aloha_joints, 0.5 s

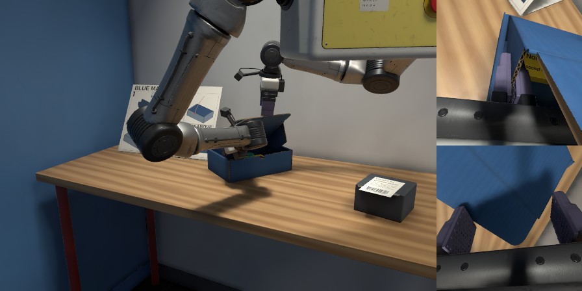R joints 53 6 -70 92 44 -98 -5, 483 68 229, 16 5 -99, 97 -20 14, 94. L joints 13 34 -60 106 -37 -76 95, 457 206 105, 85 30 -44, 36 -93 6, 2. Torso joints 501. Camera -689 383 437, 96 -12 -27, -13 -99 -2
[0.227, 0.585, -1.042, 1.853, -0.646, -1.333, 1.650, 0.02, 0.924, 0.102, -1.220, 1.602, 0.776, -1.715, -0.095, 1.00, 0.501]

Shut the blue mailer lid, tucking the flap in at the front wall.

[0.226, 0.588, -1.041, 1.857, -0.637, -1.328, 1.650, 0.24, 0.923, 0.103, -1.222, 1.603, 0.767, -1.709, -0.088, 1.00, 0.501]
